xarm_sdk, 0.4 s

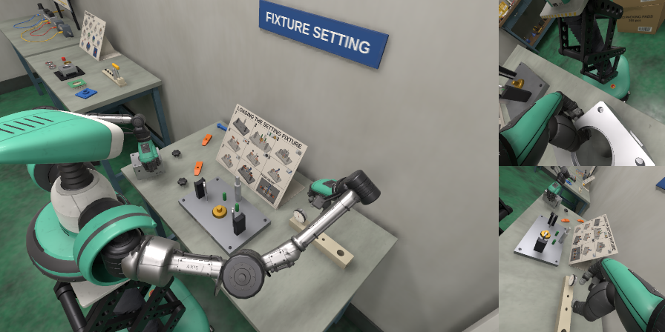R 520 -436 287, 0 0 -100, 33 94 0, 17, tips 15 24 124, 15 70 125, 7 43 74, -10 40 66, -21 39 59. L 324 326 60, 11 24 -97, 39 88 26, 14, tips 16 -32 124, 18 -62 126, 4 -61 125, -12 -59 121, -27 -55 109. Base. Camera 8 -691 963, 50 53 -68, 73 -68 0
right.set_servo_cartesian([519.6, -436.1, 286.9, 179.7, 0.2, 160.9])
right.set_gripper_position(154)
right.move_thumb(14.8, 24.2, 124.1)
right.move_index(15.1, 70.0, 125.4)
right.move_middle(6.7, 43.2, 74.0)
right.move_ring(-9.8, 40.0, 66.0)
right.move_little(-21.3, 39.4, 59.4)
left.set_servo_cartesian([324.4, 325.6, 60.2, 164.9, 0.4, 156.3])
left.set_gripper_position(128)
left.move_thumb(15.7, -32.0, 123.8)
left.move_index(18.3, -61.8, 126.3)
left.move_middle(4.2, -61.1, 125.4)
left.move_ring(-12.3, -58.8, 121.1)
left.move_little(-27.3, -55.0, 109.0)
base.move(0.0, 0.0, 0.0)

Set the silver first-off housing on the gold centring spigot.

right.set_servo_cartesian([519.0, -436.3, 287.1, 179.7, 0.2, 160.9])
right.set_gripper_position(152)
right.move_thumb(14.4, 24.4, 124.2)
right.move_index(15.1, 69.6, 125.4)
right.move_middle(6.6, 43.3, 74.2)
right.move_ring(-9.8, 40.0, 65.5)
right.move_little(-21.1, 39.4, 59.5)
left.set_servo_cartesian([320.0, 317.3, 62.8, 164.3, 0.3, 150.5])
left.set_gripper_position(0)
left.move_thumb(16.0, -60.7, 111.0)
left.move_index(19.5, -40.2, 117.7)
left.move_middle(4.5, -52.3, 121.4)
left.move_ring(-12.4, -55.2, 120.0)
left.move_little(-26.7, -55.1, 108.4)
base.move(0.1, 0.2, 0.0)
